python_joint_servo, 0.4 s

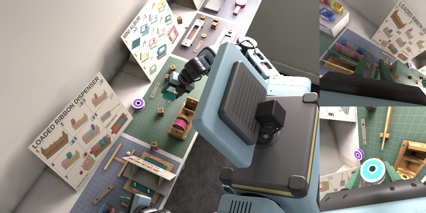R joints 102 57 -63 123 -113 83 136, 527 -233 129, 45 15 -88, -85 -24 -48, 63. L joints -10 96 57 136 -108 61 70, 489 331 231, 72 -15 -68, 9 -95 30, 36. Torso joints 343. Base. Camera 262 523 1235, 21 -51 -84, -93 -38 -1
right.servo_j([1.779, 0.996, -1.106, 2.147, -1.976, 1.456, 2.371])
right.gripper.move(0.063)
left.servo_j([-0.177, 1.670, 0.989, 2.371, -1.887, 1.069, 1.222])
left.gripper.move(0.036)
torso.move(0.343)
base.move(0.000, 0.000, 0.000)

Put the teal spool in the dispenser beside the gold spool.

right.servo_j([1.739, 1.069, -1.014, 2.155, -1.665, 1.451, 2.440])
right.gripper.move(0.053)
